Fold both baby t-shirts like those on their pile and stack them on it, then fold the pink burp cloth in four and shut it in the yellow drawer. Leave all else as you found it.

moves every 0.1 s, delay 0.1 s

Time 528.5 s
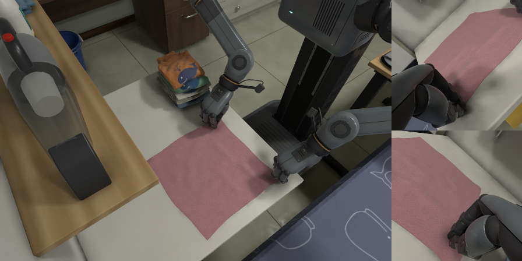C555 R518689383497600496424495435000t516544622i524552625m506549624r487548621e499605475 L565688337496600498592504540000t515456623i524449625m506448624r487453621e672605340

R506506507502503499500e501500497
R504506505
hold
hold
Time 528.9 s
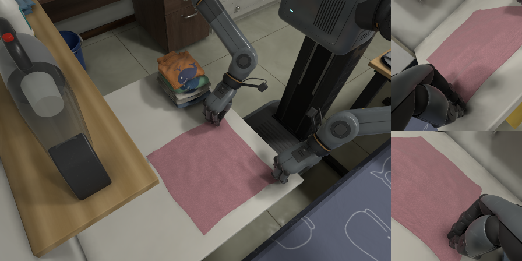C555 R520689386497600497422496437000t516544622i524552625m506549624r487548621e499605474 L565688337496600499592504540000t515456623i524449625m506448624r487453621e672605340

hold
hold
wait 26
R500497502 L500496499500499499500t503490497i499509497m500504499
R499488501 L498488498
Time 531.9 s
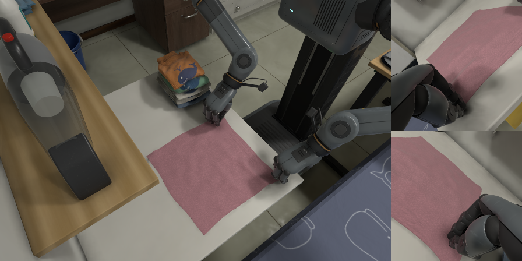C555 R520689386497600498422496437000t516544622i524552625m506549624r487548621e499605474 L565688337496600499592504540000t515456623i524449625m506448624r487453621e672605340

R496481497t502507497i500494498m500499499r500502500 L495483498500498500500t502494498i500504499m500501499r500497500
R494479496t501501500i500499499m500503500r500505500 L494482498500498500500t502498499i500501499m500500499r500496500
R493481495t501492501i501507500m500510500r499510500 L492483496500498500500t502508500i501492500m500493500r499491500
R490484493t500495501i500503499m500505500r499506500e500488501 L489486493500498500500t501503500i500494501m500498500r500496500
